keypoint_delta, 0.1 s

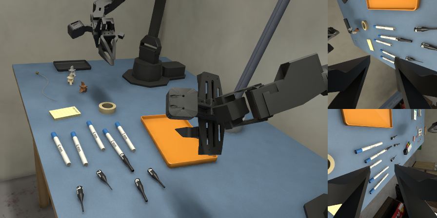R -130 298 892, 34 61 -72, 17 -79 -58, 32. L 68 295 537, -51 58 64, 8 77 -64, 32. Camera 1288, 5 45 89, 99 -12 0

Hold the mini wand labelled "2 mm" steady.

R498501472491511511516516517 L490506510490500487510512498
